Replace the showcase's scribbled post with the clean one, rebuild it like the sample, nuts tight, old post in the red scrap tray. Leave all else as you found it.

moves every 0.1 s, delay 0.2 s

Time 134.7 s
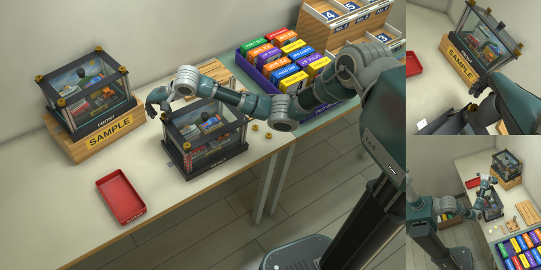C550 R466736471501600500411501546038t516518625i524571625m507571625r490540566l478539560e567712451

R515499482
R496499471
R484499466
R482501467i500493499
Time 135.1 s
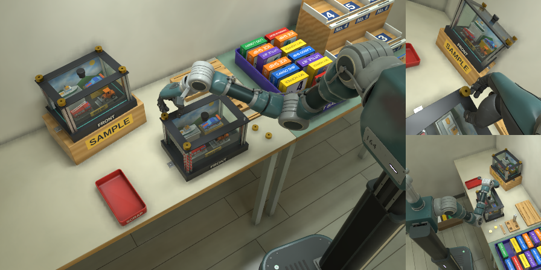C550 R472735468500600500412499547038t515522624i524578626m507571625r490540566l478539560e572714450

R482500486
R483499511i500499500
R497499533
R514500541
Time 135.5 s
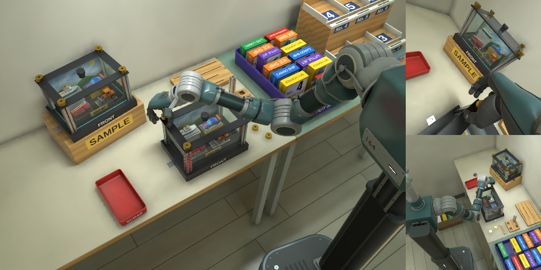C550 R464735462500600500411500546034t515522624i524571625m507571625r490540566l478539560e565713447

R522499529
R518498509
R506498486
R494497475
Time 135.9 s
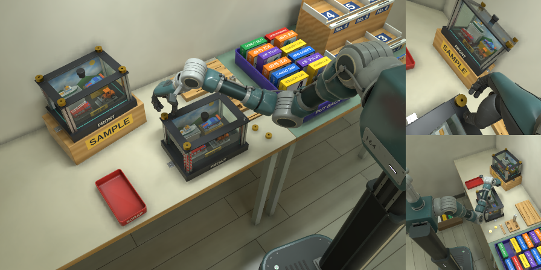C550 R470736474500600500411500546035t515522625i524571625m507571625r490540566l478539560e570713452

R492498480
hold
hold
hold
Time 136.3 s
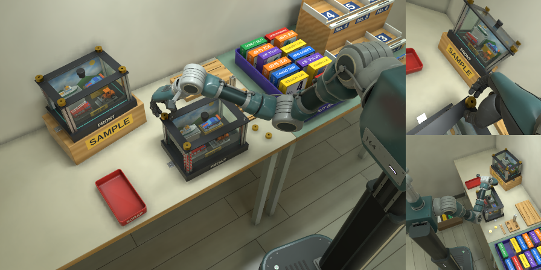C550 R468735467500600500411500546034t515522624i524571625m507571625r490540566l478539560e568713449

hold
hold
R501499498t500506500i500494500m500495500
Rt500511500i500489500m500489500
R501499499t501505499i500498499m500498499
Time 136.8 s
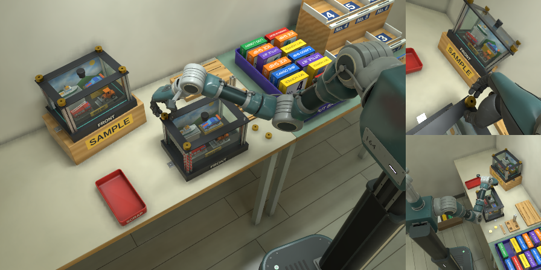C550 R468735467500600500411500546034t515522624i524571625m507571625r490540566l478539560e568713449

R501499499500498500500t500501500i500499500m500499500
R501499499500485500500t500503499i499497499m499498499
R501499499500472501500t501510498i499492499m499493499r500500498l501500498
R502498500500465501500t502517496i499490498m499491498r500500497
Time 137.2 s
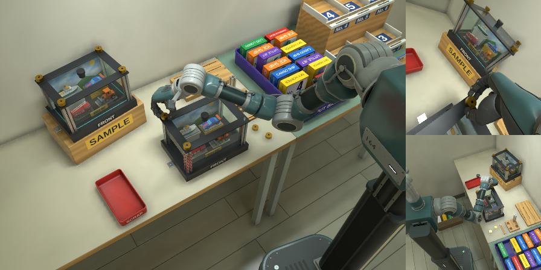C550 R468735467500600500410500543023t515528624i524566625m507567625r490540566l478539560e569713451

R502496500500466501500t502517495m500492497l501501497
R501492499500475500500t501517495i499492498m500492497r500500497
R501487498500486500500m500491497r500500497l501500497
R501481495500496500500i498491497l500500498
